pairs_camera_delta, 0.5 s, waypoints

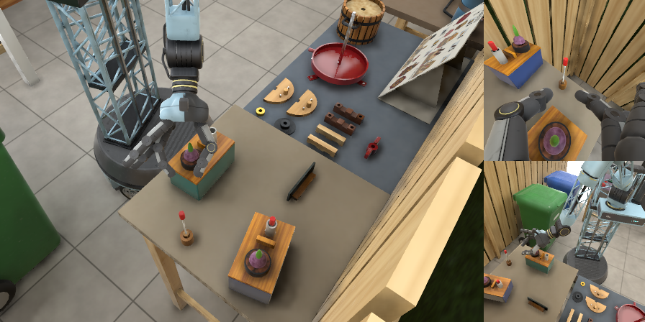R -136 17 897, -1 100 -1, -100 -1 -7, 41, tips 0 -34 176, 30 125 157, 0 30 178, -30 120 161. Camera 901, 2 -58 -82

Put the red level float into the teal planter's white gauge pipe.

position x=-12 y=+56 z=-61 rotation rx=-2.6 ry=-11.7 rz=-18.3 grip=-4 thumb thumb_x=+0 thumb_y=+3 thumb_z=+0 index index_x=+0 index_y=-1 index_z=+1 middle middle_x=+0 middle_y=-2 middle_z=+0 ring ring_x=+0 ring_y=+5 ring_z=-5
